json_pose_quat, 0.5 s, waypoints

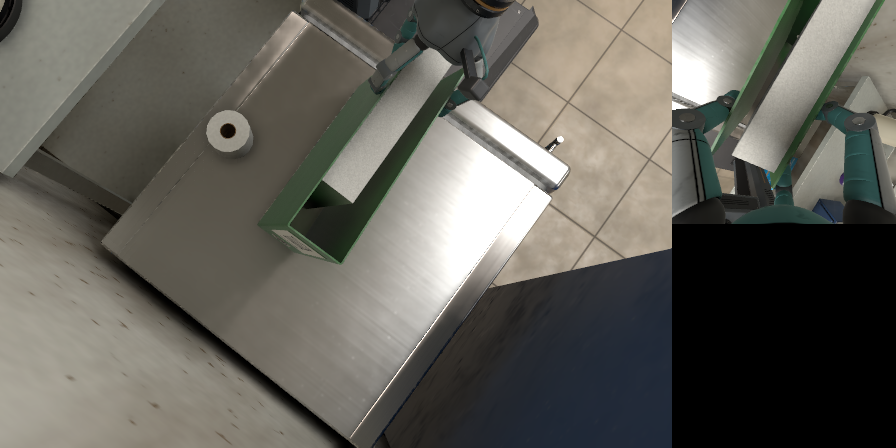R 202 -516 294, -18 -45 -87, -96 -10 25, 71, tips 0 -57 146, 28 22 145, -33 19 146. Camera 311 -794 1017, -9 12 -99, 79 61 0
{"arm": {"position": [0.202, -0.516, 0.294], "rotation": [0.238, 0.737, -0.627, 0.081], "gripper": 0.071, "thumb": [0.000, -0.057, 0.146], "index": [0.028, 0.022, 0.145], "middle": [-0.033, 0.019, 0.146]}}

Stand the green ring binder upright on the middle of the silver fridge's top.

{"arm": {"position": [0.171, -0.572, 0.290], "rotation": [0.143, 0.713, -0.664, 0.171], "gripper": 0.056, "thumb": [0.000, -0.020, 0.140], "index": [0.023, -0.004, 0.139], "middle": [-0.024, -0.001, 0.141]}}
